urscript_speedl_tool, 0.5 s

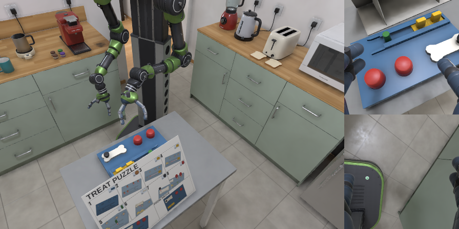R -466 1105 1117, -33 92 -20, -93 -29 21, 126, tips 0 -75 146, 12 74 147, -12 74 147. L -159 815 764, 25 57 -78, -97 17 -18, 99, tips 0 59 145, 12 -57 147, -12 -58 147. Base. Camera 1826, 3 71 70, 100 -4 0

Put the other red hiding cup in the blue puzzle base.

speedl(in_tool([0.000, 0.000, 0.000, 0.00, 0.00, 0.00]), a=5) # right
rq_move(0) # right
set_thumb([0.000, 0.000, 0.000]) # right
set_index([0.000, 0.000, 0.000]) # right
set_middle([0.000, 0.000, 0.000]) # right
speedl(in_tool([0.034, 0.038, -0.026, -0.18, 0.03, 0.12]), a=5) # left
rq_move(52) # left
set_thumb([0.000, 0.000, 0.000]) # left
set_index([0.000, 0.000, 0.000]) # left
set_middle([0.000, 0.000, 0.000]) # left
set_base([0.000, 0.000, 0.000])
